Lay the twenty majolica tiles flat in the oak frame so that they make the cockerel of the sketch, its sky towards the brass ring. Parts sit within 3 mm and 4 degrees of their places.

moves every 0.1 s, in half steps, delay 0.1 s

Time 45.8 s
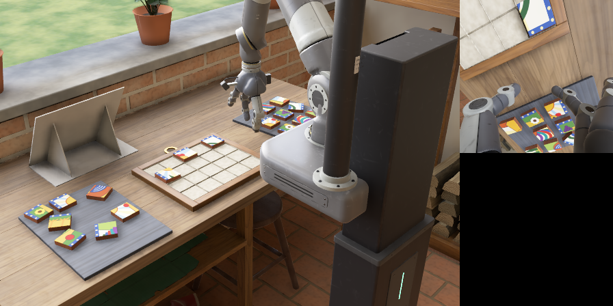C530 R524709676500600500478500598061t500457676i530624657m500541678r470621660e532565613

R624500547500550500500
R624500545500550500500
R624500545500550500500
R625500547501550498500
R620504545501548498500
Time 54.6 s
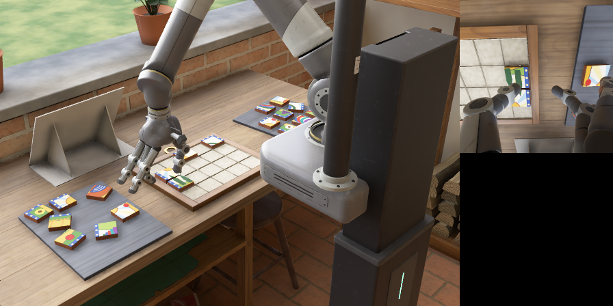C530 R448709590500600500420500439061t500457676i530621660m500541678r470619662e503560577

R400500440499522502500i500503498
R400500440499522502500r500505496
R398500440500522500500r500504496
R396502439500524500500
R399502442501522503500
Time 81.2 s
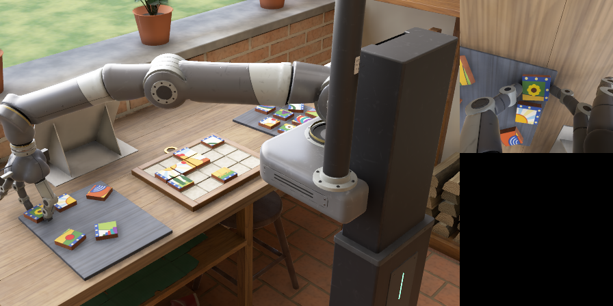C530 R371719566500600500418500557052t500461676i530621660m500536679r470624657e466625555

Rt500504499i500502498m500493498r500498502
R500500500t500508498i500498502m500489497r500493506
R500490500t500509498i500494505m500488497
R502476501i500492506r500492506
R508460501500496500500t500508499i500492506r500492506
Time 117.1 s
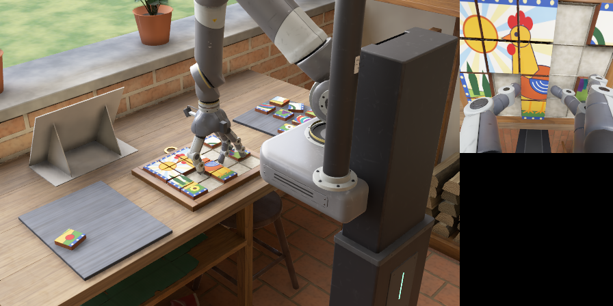C530 R486717621500600500571500570059t500457676i530605672m500539678r470604672e500562575

R501470503i500507495r500506496
R506468515i500508495r500511492
R517472542i500514489r500512491
R530482572500498500500i500512491r500514490
R542492599498496499500i500510492r500511492
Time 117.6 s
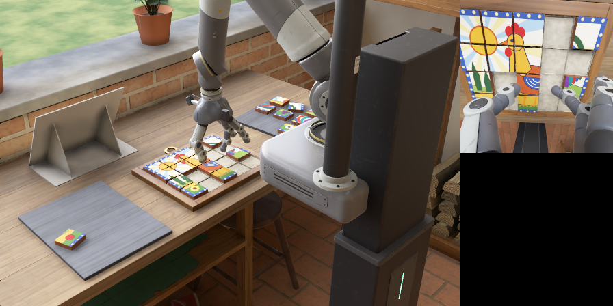C530 R489709630500600501571500571061t500457676i530617663m500541678r470617663e505558576

R550498614498496499500i500507494
R553500622500496500500r500503497
R553500624i500503497
R553500624502498501500i500503497r500503497
R553500622502496501500i500504497
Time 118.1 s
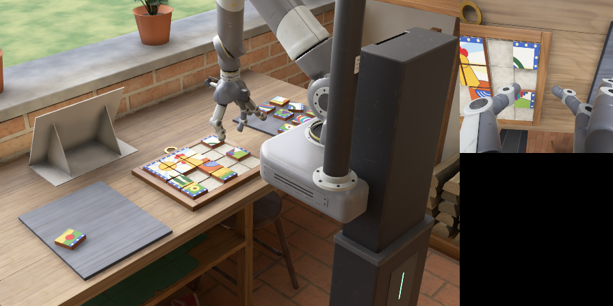C530 R504709663500600500568500573061t500457676i530622660m500541678r470621660e510566598

R555500623i500504496
R555500624500498500500i500502498
R553500624502496501500i500501499r500504496
R551502621502496501500
R551504617502496501500
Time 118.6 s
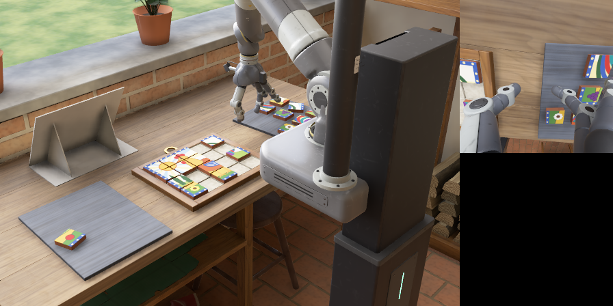C530 R517709694500600499566501575061t500457676i530625657m500541678r470622659e516577614

R548508614
R540510598502498501500
R534512579
R524512559504498501500
R516510539
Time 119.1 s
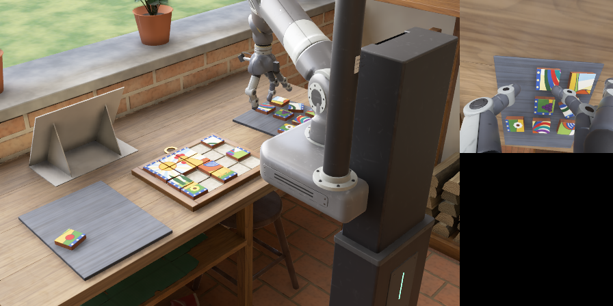C530 R530712720500600499564501577061t500457676i530625657m500541678r470622659e527597632

R507504522
R501502511
hold
R500500500501500498500
hold
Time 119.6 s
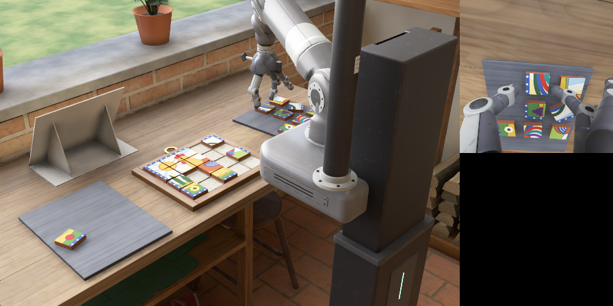C530 R531713725500600500563500577061t500457676i530625657m500541678r470622659e530602635

hold
hold
R504514499
R505526498
R503530497
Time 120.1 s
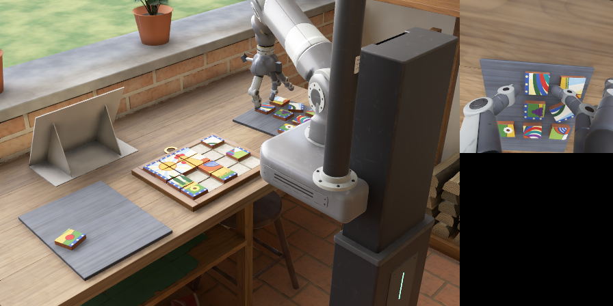C530 R532715725500600500563500577061t500457676i530625657m500541678r470622659e530603635

R500524500t500504500m500496500r500503497
R500516500t500505500m500495500
R502508501t500505500m500495500
Rt500505500m500499500r500503497
R501502498t500505500
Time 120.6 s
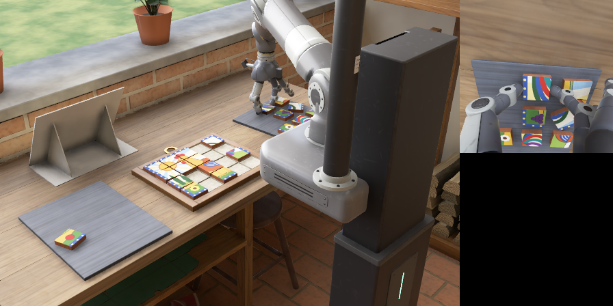C530 R532719725500600500563500577054t500461676i530625657m500537678r470621660e530606636

Rt500501500m500498500
R500502500t500503499i500498502m500493499r500503497
Rt500506498i500493506m500488497r500499500
R500492500t500508498m500486497r500495504
R501478498i500492506r500493505
R499462496500496500500t500508499i500492506r500495504
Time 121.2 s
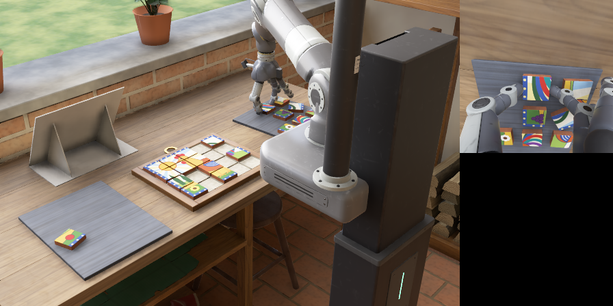C530 R532719725500600500563500577050t500462676i530620661m500536678r470616665e530606636

R495454490500488500500i500492506r500497502
R485462476500468500500t500508498i500492505
R479476457500448500500i500492505r500499500
R470488439500430500500i500492505r500497502
R465494429498416499500i500492505r500495503
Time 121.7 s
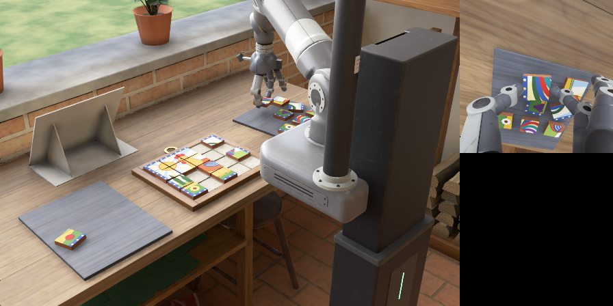C530 R529710719500600501543499590050t500462676i530608669m500536678r470609670e529594631

R463498424498410499500i500492504r500495503
R465498424498410499500
R465500424498410499500
R465500424498412499500i500496502r500497501
R465500424498412499500
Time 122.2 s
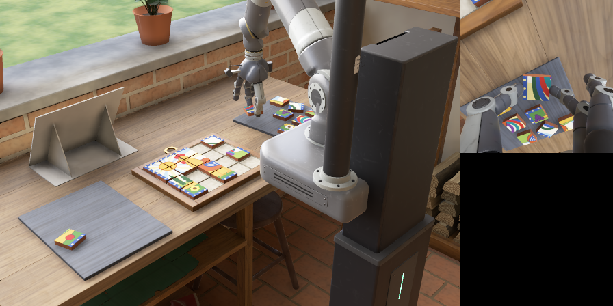C530 R519709699500600501460499592050t500462676i530598675m500536678r470603673e531577623

R465498424500410500500r500497501
R463498424500410500500r500496502e505466472
R462498426498412499500r500495502
R462500426498410499500
R466502427498412499500
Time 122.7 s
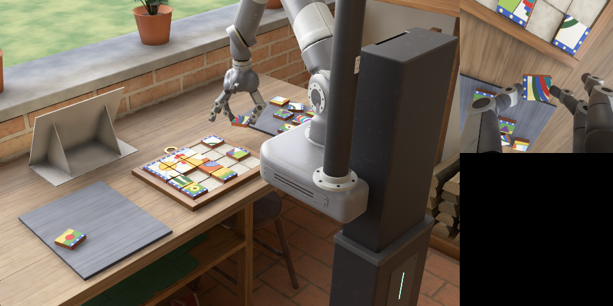C530 R508709677500600501404500528050t500462676i530595677m500536678r470598675e533567615

R466506427498414499500
R466510431500418500500
R472514440500430500500
R477514450498442499500
R481514462498458499500
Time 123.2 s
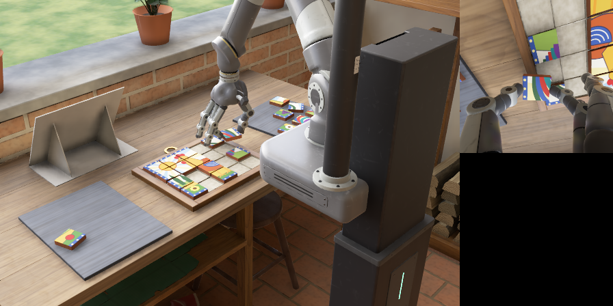C530 R499712657500600500416500446050t500462676i530594677m500536678r470595676e535563611

R487512476499472502500
R494506485499484502500
R498502493500494500500
hold
hold
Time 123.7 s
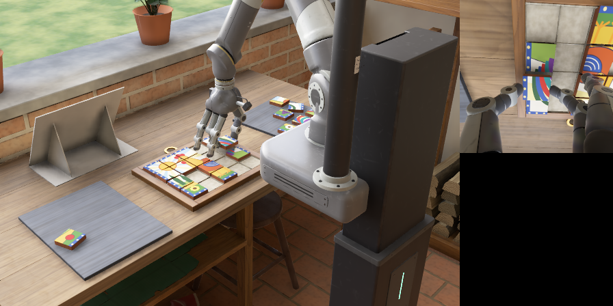C530 R496714652500600500429500430050t500462676i530594677m500536678r470595676e534563611

hold
hold
hold
R500506500500498500500
R500512500
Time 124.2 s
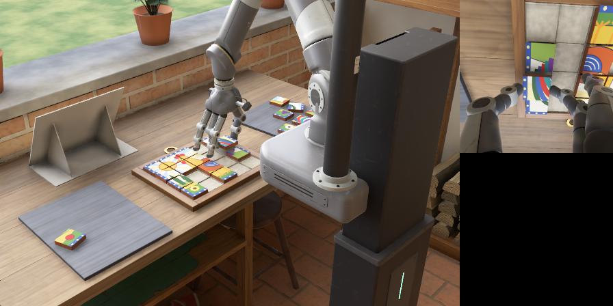C530 R496714652500600500429500430050t500462676i530594677m500536678r470595676e534563612

R500514500
R500512500t500506499m500491498
R501508498t500502500m500497500
R501506498t500499500m500501500
R494506494t500498500m500502500
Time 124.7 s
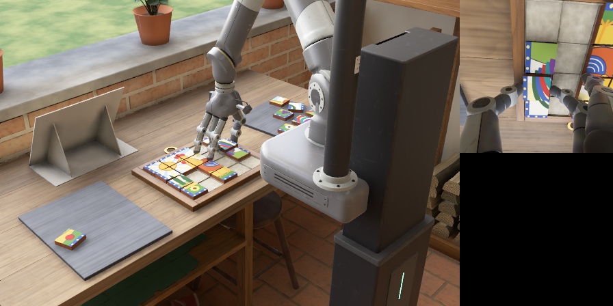C530 R496717652499600499429499429052t500462676i530595676m500537678r470596676e534565613

R489504488t500497500m500503500
R491504489t500497500
R494504492
hold
Ri500502499
